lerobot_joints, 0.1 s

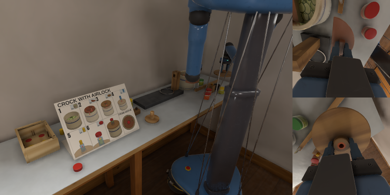R joints 10 24 81 0 -105 -10, 570 -302 941, 0 -1 -100, 0 -100 1, 47. L joints -26 4 110 0 -109 -33, 425 47 945, 7 -3 -100, -85 -52 -4, 16. Torso joints 770. Base. Camera -969 665 1487, 88 -14 -45, -15 -99 1
{"right_j1.pos": 9.8, "right_j2.pos": 23.8, "right_j3.pos": 81.5, "right_j4.pos": -0.3, "right_j5.pos": -105.1, "right_j6.pos": -9.9, "right_grip.pos": 50, "left_j1.pos": -26.0, "left_j2.pos": 3.7, "left_j3.pos": 110.0, "left_j4.pos": 0.1, "left_j5.pos": -109.4, "left_j6.pos": -32.8, "left_grip.pos": 17, "t1.pos": 769.6, "forward.pos": 0.0, "left.pos": 0.0, "turn_left.pos": 0.0}

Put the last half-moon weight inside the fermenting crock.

{"right_j1.pos": 9.8, "right_j2.pos": 23.8, "right_j3.pos": 81.6, "right_j4.pos": -0.3, "right_j5.pos": -105.2, "right_j6.pos": -9.9, "right_grip.pos": 39, "left_j1.pos": -24.9, "left_j2.pos": 11.2, "left_j3.pos": 104.1, "left_j4.pos": 0.2, "left_j5.pos": -111.0, "left_j6.pos": -33.8, "left_grip.pos": 0, "t1.pos": 769.8, "forward.pos": 0.0, "left.pos": 0.1, "turn_left.pos": 0.0}
